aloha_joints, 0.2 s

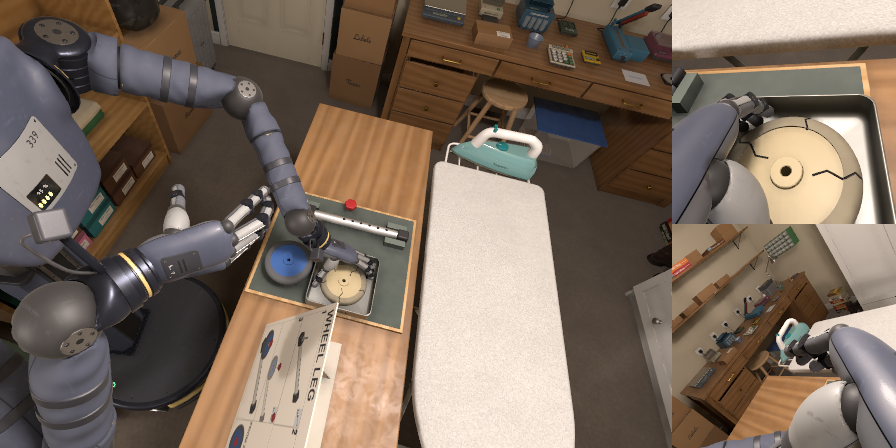R joints 40 27 -7 136 -113 76 -96, 440 -60 491, -2 96 -27, 100 4 7, 96, tips 15 -12 123, 21 106 124, 4 106 125, -13 107 122, -28 104 102. L joints 71 20 -107 71 30 -39 114, 663 40 30, 12 -41 -91, -96 -29 0, 96, tips 15 29 113, 21 -123 113, 4 -122 115, -13 -124 110, -28 -116 93. Torso joints 797. Camera 576 -346 888, 5 55 -83, 99 8 11
[1.231, 0.346, -1.859, 1.234, 0.522, -0.682, 1.995, 1.00, 0.015, 0.029, 0.113, 0.021, -0.123, 0.113, 0.004, -0.122, 0.115, -0.013, -0.124, 0.110, -0.028, -0.116, 0.093, 0.691, 0.476, -0.116, 2.366, -1.971, 1.318, -1.675, 1.00, 0.015, -0.012, 0.123, 0.021, 0.106, 0.124, 0.004, 0.106, 0.125, -0.013, 0.107, 0.122, -0.028, 0.104, 0.102, 0.797]

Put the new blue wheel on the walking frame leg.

[1.234, 0.347, -1.860, 1.236, 0.529, -0.683, 1.991, 1.00, 0.015, 0.029, 0.113, 0.021, -0.122, 0.114, 0.004, -0.123, 0.115, -0.013, -0.123, 0.111, -0.029, -0.118, 0.091, 0.690, 0.476, -0.116, 2.365, -1.971, 1.318, -1.676, 1.00, 0.015, -0.012, 0.123, 0.021, 0.106, 0.124, 0.004, 0.106, 0.125, -0.013, 0.107, 0.122, -0.028, 0.104, 0.102, 0.797]
